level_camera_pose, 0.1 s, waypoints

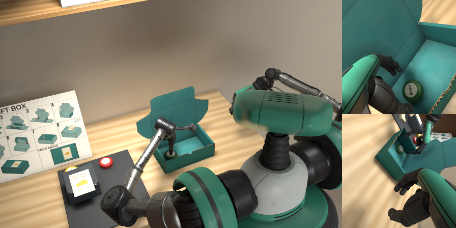R 266 908 1170, -15 94 31, -90 0 -43, 36, tips 15 21 125, 23 72 125, 6 73 125, -10 40 66, -22 39 60. L -38 972 1043, -1 100 2, 1 2 -100, 70, tips 15 -4 124, 24 -89 125, 6 -89 125, -10 -40 60, -22 -40 54. Base. Camera 1912, -2 61 79, 100 4 0
R566727542485594531410500457036t500500500i500500500m500500500r500500500l500500500 L490743511499600502501502400070t500500500i500500500m500500500r500500500l500500500 B500500500

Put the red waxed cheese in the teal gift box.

Rr500500499 L490737510500600502500502400071t500501500i500499500m500499500r500500503l501501505
